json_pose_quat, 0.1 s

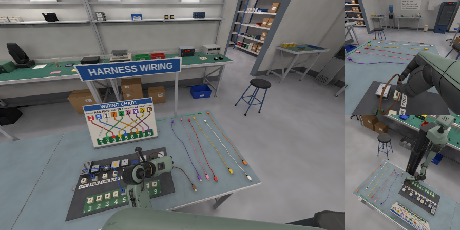R 120 -441 891, 10 -55 -83, -98 -22 2, 2, tips 18 41 148, 21 71 150, 8 54 76, -13 51 68. Base. Head -85 42. Camera 37 -82 1580, 7 -74 -67, -100 -9 0
{"arm": {"position": [0.120, -0.441, 0.891], "rotation": [0.189, 0.750, -0.595, 0.220], "gripper": 0.002, "thumb": [0.018, 0.041, 0.148], "index": [0.021, 0.071, 0.150], "middle": [0.008, 0.054, 0.076], "ring": [-0.013, 0.051, 0.068]}, "base": [0.000, 0.000, 0.000], "head": [-1.482, 0.734]}

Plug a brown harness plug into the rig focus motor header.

{"arm": {"position": [0.121, -0.442, 0.883], "rotation": [0.185, 0.752, -0.594, 0.218], "gripper": 0.000, "thumb": [0.020, 0.049, 0.146], "index": [0.022, 0.064, 0.148], "middle": [0.008, 0.054, 0.077], "ring": [-0.013, 0.052, 0.067]}}
